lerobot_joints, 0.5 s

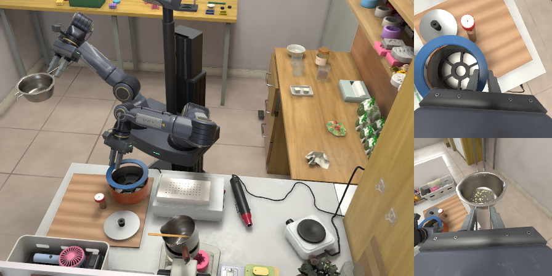R joints 67 32 138 97 104 -93 48, 417 -220 413, 79 1 -61, 1 -100 0, 33. L joints 27 51 83 112 -84 84 -103, 459 81 116, 42 -1 -91, -3 -100 0, 20. Torso joints 359. Base. Camera 1174 931 1165, -66 -39 -65, -54 84 3
{"right_j1.pos": 67.5, "right_j2.pos": 31.7, "right_j3.pos": 137.6, "right_j4.pos": 97.5, "right_j5.pos": 104.0, "right_j6.pos": -93.4, "right_j7.pos": 47.9, "right_grip.pos": 30, "left_j1.pos": 27.3, "left_j2.pos": 51.2, "left_j3.pos": 82.7, "left_j4.pos": 112.4, "left_j5.pos": -84.0, "left_j6.pos": 84.3, "left_j7.pos": -103.1, "left_grip.pos": 18, "t1.pos": 359.2, "forward.pos": 0.0, "left.pos": 0.0, "turn_left.pos": 0.0}

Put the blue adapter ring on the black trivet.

{"right_j1.pos": 67.5, "right_j2.pos": 31.7, "right_j3.pos": 137.7, "right_j4.pos": 97.5, "right_j5.pos": 103.9, "right_j6.pos": -93.3, "right_j7.pos": 48.0, "right_grip.pos": 21, "left_j1.pos": 27.9, "left_j2.pos": 53.9, "left_j3.pos": 80.1, "left_j4.pos": 115.1, "left_j5.pos": -88.0, "left_j6.pos": 82.3, "left_j7.pos": -101.0, "left_grip.pos": 10, "t1.pos": 358.9, "forward.pos": 0.0, "left.pos": 0.0, "turn_left.pos": 0.0}
